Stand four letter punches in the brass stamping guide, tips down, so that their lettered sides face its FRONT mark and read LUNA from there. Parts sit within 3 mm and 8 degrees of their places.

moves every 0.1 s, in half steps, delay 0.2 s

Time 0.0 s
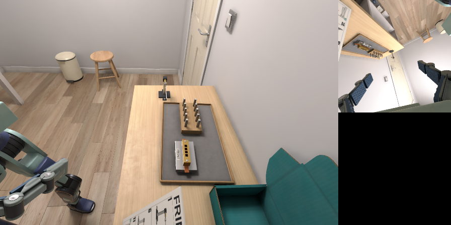C546 R438559285526547584405495532138e379468278

hold
B500501500
B500503500
B501507500
B501510500
B501513500
B501517500
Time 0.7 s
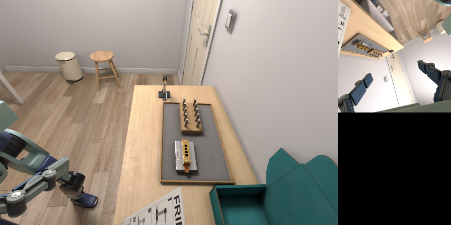C546 R439559287526547584405495532138e379468280

B502520500
B502522500
B502525500
B502528500
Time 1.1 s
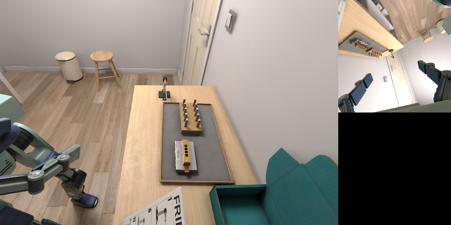C546 R441559293526547584405495532138e381468285

B503530500
B503532500
B503534500
B503535500
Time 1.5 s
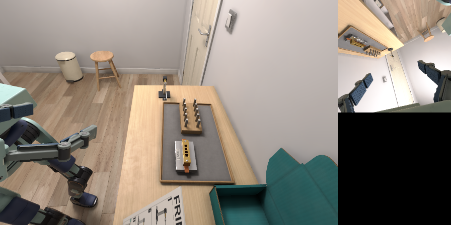C546 R444559305526547584405495532138e385468297

B503537500
B503537500
B503538499
B503539499
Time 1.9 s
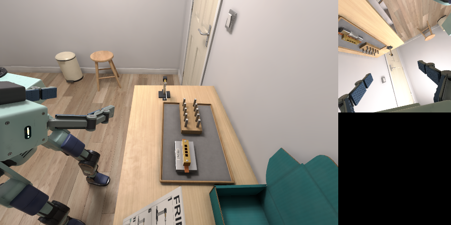C546 R449559319526547584405495532138e390468311

B503539500
B503540500
B503539500
B503538500
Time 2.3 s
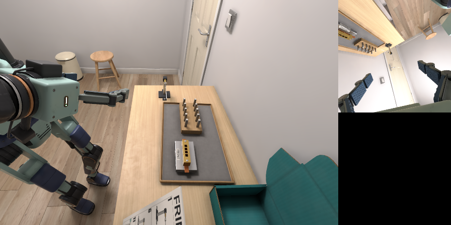C546 R454559335526547584405495532138e395468327

B503537500
B503535500
B503534500
B503532500
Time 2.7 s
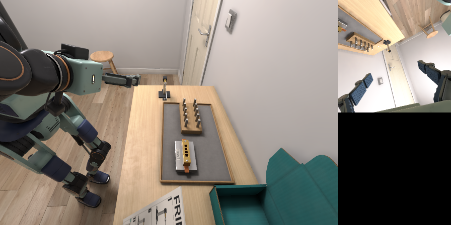C546 R459559351526547584405495532138e400468343

B503530500
B502528500
B502526500
B502523500
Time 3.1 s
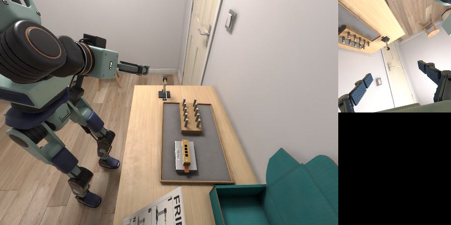C546 R464559365526547584405495532138e404468357

B502520500
B502517500
B501515500
B501512500
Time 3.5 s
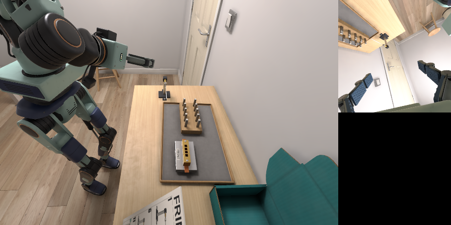C546 R467559374526547584405495532138e408468367

B500508500
hold
B500501500
hold
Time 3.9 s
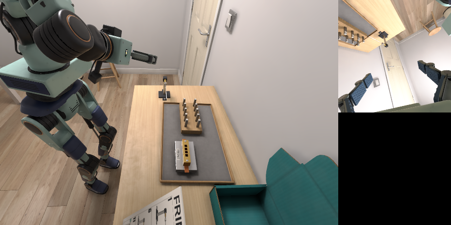C546 R469559380526548584405495532138e409468372

hold
hold
hold
R513502506495496507460
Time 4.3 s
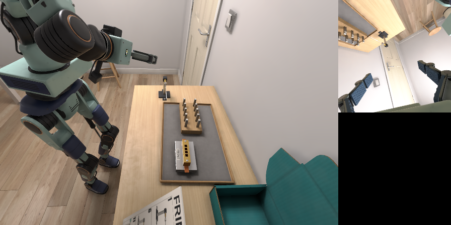C546 R469559380526547584405495532138e409468372

R531506514489490516460
R553512525477484529460
R571516531466480537460
R585518539456478539460
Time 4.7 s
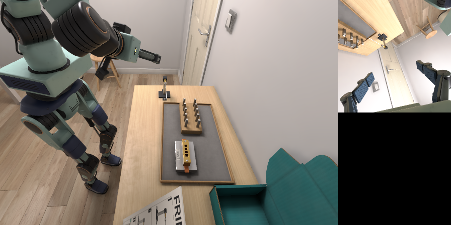C546 R473559381517554582405488528125e411468373

R591522542448478536460
R593526541442478529460
R593530540439478524460
R593536540436478514463
